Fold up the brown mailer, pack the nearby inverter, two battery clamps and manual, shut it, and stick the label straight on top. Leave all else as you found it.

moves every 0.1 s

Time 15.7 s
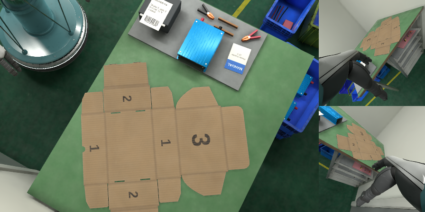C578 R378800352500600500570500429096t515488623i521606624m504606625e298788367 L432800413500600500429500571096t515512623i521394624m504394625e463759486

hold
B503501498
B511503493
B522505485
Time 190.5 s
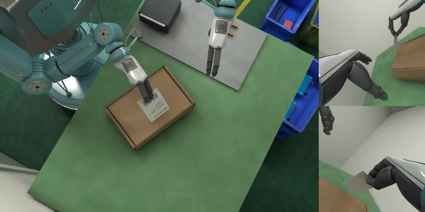C578 R491798320534574442537433436000t515542623i521552625m504554624e402805338 L541799351494590458512543590096t515513623i521393624m504393625e525739454

hold
R501506500499500502500
R501511500498500503500
R501513500497501504500
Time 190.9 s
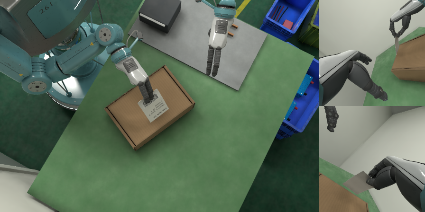C578 R492801320531574440539433437000t515542623i521552625m504554624e402805338 L541799351494590458512543590096t515513623i521393624m504393625e525739454

R502513500497501504500
R502508500498500502500
hold
hold
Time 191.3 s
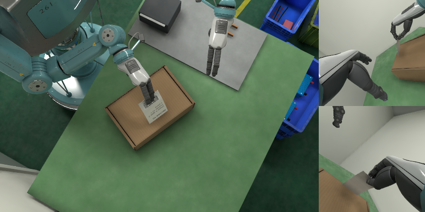C578 R492804320529573438540432438000t515542623i521552625m504554624e402806339 L541799351494590458512543590096t515513623i521393624m504393625e525739454

hold
R501500498 L490504493504503499500
R502502496 L479508485507507498500
R501508497 L475509482508508497500
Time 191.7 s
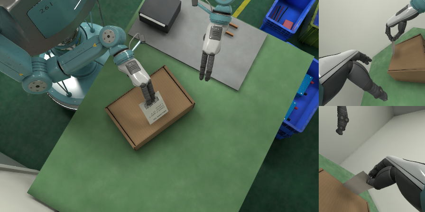C578 R493805319529573438540432438000t515542623i521552625m504554624e402805339 L535801347494593464519536591096t515513623i521393624m504393625e525737449

R499513501t500509497i500490496m501496498 L475509482508507497500
R495513507 L475509483508507497500
R493511510 L475510483508508497500
R492511511 L475509482508508497500
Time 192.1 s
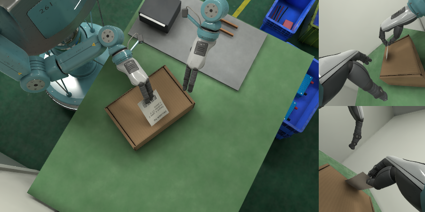C578 R490810322529573438540432438000t515541623i522551625m505554624e400807340 L525806340494597476531524592096t515513623i521393624m504393625e524732436

R492512510 L475509482508508497500
R493513509 L475509483508508497500
R493514509t501511497i498492497 L475510483508508497500
R494514508e494502501 L476510483508507497500
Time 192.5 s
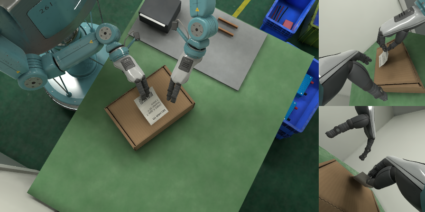C578 R487816326529573438540432438000t515541624i522551625m505554624e397809343 L514810333497599489542511590096t515513623i521393624m504393625e520728421

R495516507 L475511483508507497500
R496516505t501511496i499490496m500495498 L476515486508508497500
R496515505 L478519491507508497500
R498509503 L483523497506506498500e492514483
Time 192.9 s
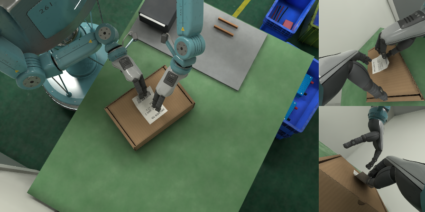C578 R486822329529573438540432438000t515541624i522551625m505554625e394810344 L504817329501600500552499585096t515513623i521393624m504393625e514729408

L488524501504504498500e498519493
L492522504e501517499
L495516505
L497513505
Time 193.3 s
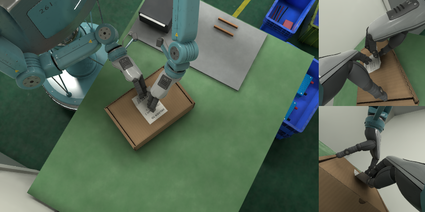C578 R486822329529573438540432438000t515541624i522551625m505554625e394810344 L501825330502600503554497584096t515513623i521393624m504393625e513735406

L498510503
hold
hold
Rt502512496i498490495 L500502501
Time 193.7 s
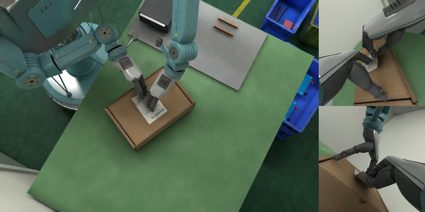C578 R486822329529573438540432438000t515541624i522551625m505553624e394810344 L501827331502600502554497584096t515513623i521393624m504393625e513737406

hold
Rt502509497i499492497m500497499
Rt501503499i500497499m500499499 L500503500i500501500
Rt500499500i501500500m500501500 L500504500m501500501
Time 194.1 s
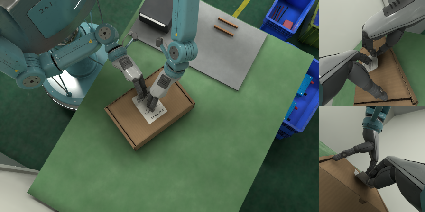C578 R486822329529573438540432438000t515541624i521552625m505553625e394810344 L501827331502600502554498584096t515513623i521394624m504393625e514737406

Rt500499500i501501500m500501500 L500504501m501500501
Rt500498500i501502500m500502500 L500504501
Rt500497500i500503500m500503500
Rt500494500i500507500m500506500
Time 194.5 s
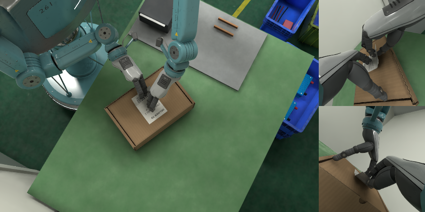C578 R486822329529573438540432438003t515538624i522554625m505556624e394810344 L501827331502600501554498584096t515513623i521394624m504393625e514737407

Rt500487500i500513500m500511501
Rt501485500
Rt501487499m500506500
Rt501491499
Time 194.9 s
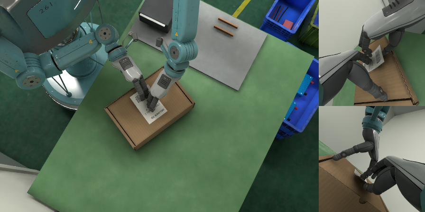C578 R486822328529573438540432438028t515523624i522566625m504566625e394810344 L501827330501600501554498584096t515513623i521394624m505394625e514737407

Ri499501500 Lm499499500
Rt500497500
Li500499500
Rt500500501
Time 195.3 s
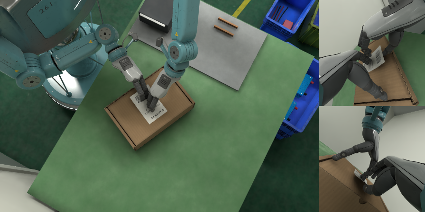C578 R486822328529573438540432439031t516521623i521567625m504567625e394810344 L501827331501600501554498584096t515513623i521393624m504393625e514737407

Rt500501501
Rt500503501 Li500501500m500499501
R500500500t500505500
R492497510503498500500 L499504501501500498500
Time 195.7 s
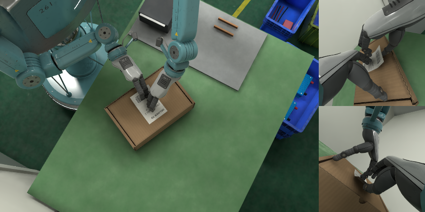C578 R485822329529574439540433438028t516524624i521567625m504567625e394810344 L501827331502600501554498584096t515513623i521394624m504393625e514737407

R480491523505496500500 L499504501500500496500
R472482516506495501500t499502500 L499504502499500494500
R468473495506495501500e474503483 L498504502498501493500
R467470478506495501500e472500473 L498504502499501495500
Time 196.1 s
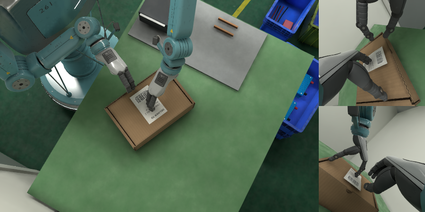C578 R473813333533579448546439436026t515526624i521567625m504567625e385812342 L501827331510599496554498584096t515513623i521394624m504393625e514734407

R468473471506495501500e470498471 L497504503
R477483479505496500500e478498479 L496504505
R490493491e491499491 L495504506
Re499500499 L497503505m502501500
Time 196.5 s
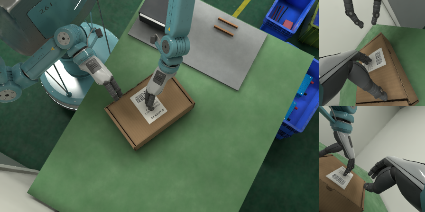C578 R465807326535582455549443434025t515527624i521567625m504567625e376811333 L499827332510599495554498584096t515513623i521394624m502391625e514732407

L498503504
hold
Lm503504501
L499503502
L495503508503500500500m503504501
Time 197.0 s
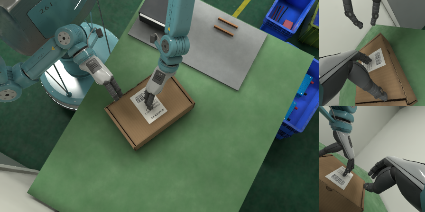C578 R465807326535582454549443434025t515527624i521567625m504567625e376811333 L499827332510599496554498584096t515513623i521394624m503391625e514732407

L489502516504500500500m503505501
L485502520505500500500
L485502521505501500500
L489503515504501501500m501504501
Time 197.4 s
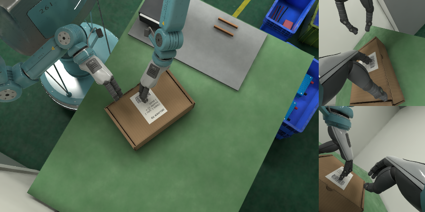C578 R465807326535582454549442435025t515527624i521567625m504567625e376811333 L494827339510600500554495584096t515513623i521394624m505393625e513726407

L494505508
hold
Lm501503502
hold
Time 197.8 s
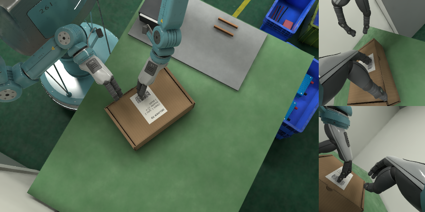C578 R465807326535582454549442435025t515527624i521567625m504567625e376811333 L493827341509600500554495584096t515513623i521394624m504394625e513726407

hold
hold
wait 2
Lm501502501
L504505496503500499500
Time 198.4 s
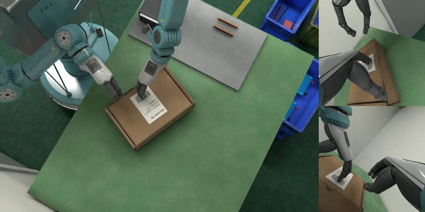C578 R465807326535582454549442435025t515527624i521567625m504567625e376811333 L493827341509600500554496584096t515513623i521394624m505394625e513726408

L510504488
L514504483m499501501
L516504480m498500501e499518494
L516504480e499520495
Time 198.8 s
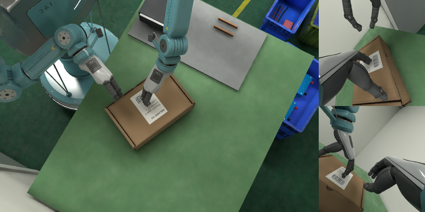C578 R465807326535582454549442435025t515527624i521567625m504567625e376811333 L498827333509600500555495584096t515513623i521394624m507395625e513731406

L517503481m497499500e498520494
L517503481m497499500e496519491
L517503480m496498500e495521492
L512504485
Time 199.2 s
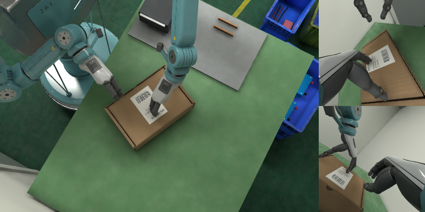C578 R465807326535582454549442435025t515527624i521567625m504567625e376811333 L504826325509600501554495584096t515513623i521394624m506394625e513740405

L506505494m496499500
Lm496499501
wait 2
L502506500
hold
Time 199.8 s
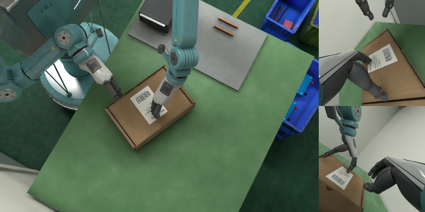C578 R465807326535582454549442435025t515527624i521567625m504567625e376811333 L505827325509600500555495584096t515513623i521394624m504393625e512741404

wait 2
L502505500
L503492501502498500500e502495502
L504475502502495501500e505483507
L510463505501494502500m500500499
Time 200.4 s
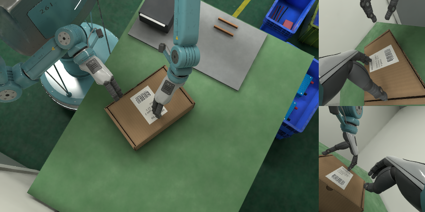C578 R465807326535582454549443434025t515527624i521567625m504567625e376811333 L506822325507600501552495585096t515513623i521394624m502393626e514739406

L517463512500494503500m502500499
L525470517499494503500
L530477520499494503500
L533482522499494503500
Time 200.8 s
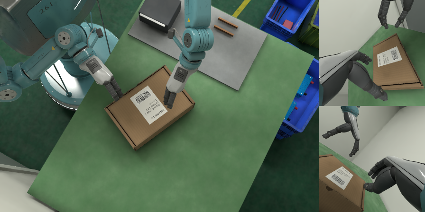C578 R465807326535582454549443434025t515527624i521567625m504567625e376811333 L515809332503600500544498590096t515513623i521394624m504393625e518731416

L533484523500494503500
L524489516500496503500
L510496507
L502500501
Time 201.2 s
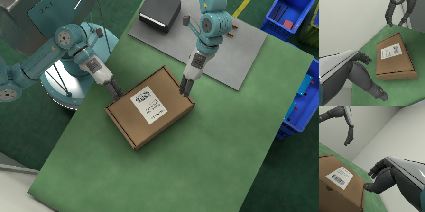C578 R465807326535582454549443435025t515527624i521567625m504567625e376811333 L525804339499600500539500592096t515513623i521394624m504393625e521731424

hold
Rt500498500i500502500m500502500
R497494499t500493500i500507500m500508500
R492486497t500487500i500513500m500513500
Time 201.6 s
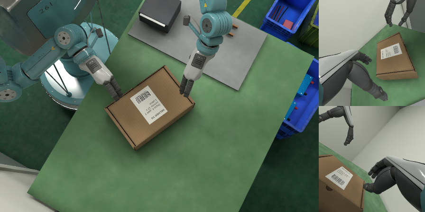C578 R465806326535582454549443435031t515524624i521569625m504570625e376811333 L525804338500600500539500592096t515513623i521394624m504393625e521731424

R490481495t500484500i500516500m500516500
R492484496t500482500i500517500m500517500
R496492498t500483500i500516500m500516500
hold
